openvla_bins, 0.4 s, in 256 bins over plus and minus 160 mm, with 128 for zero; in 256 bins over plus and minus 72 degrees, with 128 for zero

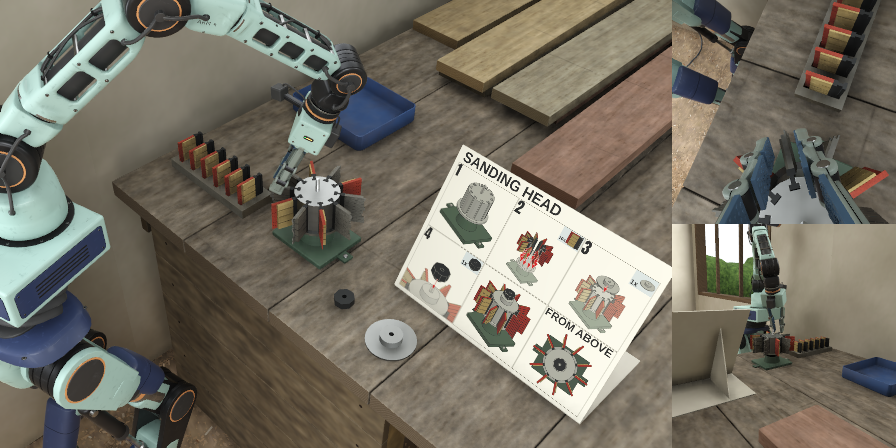R -106 -89 1505, -43 61 67, 15 -68 72, 26. Base. Camera 1105, 3 -74 -68

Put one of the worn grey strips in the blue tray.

128 140 139 128 128 128 1 128 128 128
